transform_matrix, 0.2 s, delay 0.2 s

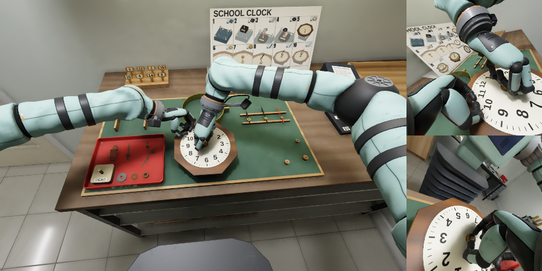R 437 -41 69, -1 0 -100, -78 63 0, 6, tips 14 25 90, 15 51 91, 5 37 59. L 483 5 64, -34 -36 -87, -71 70 -1, 0, tips 15 -31 90, 16 -48 92, 5 -37 62. Base. Head -5 46. Camera 149 -6 520, 58 -6 -81, -8 -100 1
right matrix: -0.627 -0.779 -0.005 0.437 -0.779 0.627 -0.002 -0.041 0.005 0.003 -1.000 0.069; gripper: 0.006; thumb: 0.014 0.025 0.090; index: 0.015 0.051 0.091; middle: 0.005 0.037 0.059
left matrix: -0.617 -0.710 -0.341 0.483 -0.612 0.705 -0.359 0.005 0.495 -0.013 -0.869 0.064; gripper: 0.000; thumb: 0.015 -0.031 0.090; index: 0.016 -0.048 0.092; middle: 0.005 -0.037 0.062
base: 0.000 0.000 0.000
head: -0.086 0.801

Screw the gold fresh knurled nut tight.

right matrix: -0.999 -0.046 0.004 0.439 -0.046 0.999 -0.001 -0.043 -0.004 -0.001 -1.000 0.067; gripper: 0.000; thumb: 0.015 0.029 0.089; index: 0.015 0.048 0.090
left matrix: -0.617 -0.709 -0.341 0.483 -0.612 0.705 -0.359 0.005 0.495 -0.012 -0.869 0.064; thumb: 0.014 -0.031 0.090; middle: 0.005 -0.037 0.063
